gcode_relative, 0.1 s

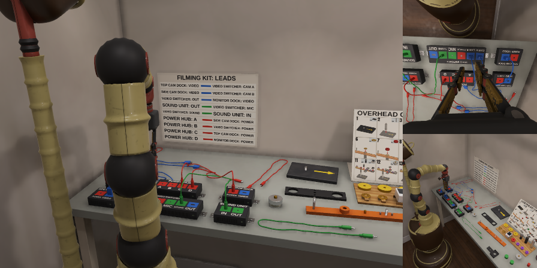R 378 200 1008, 0 1 -100, -21 98 1, 29. Base. Camera -564 -446 1489, 86 40 -33, 41 -91 -4

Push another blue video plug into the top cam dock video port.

G91 G1 X20.0 Y1.1 Z-1.5 A-0.2 B0.1 C1.5 S29.0
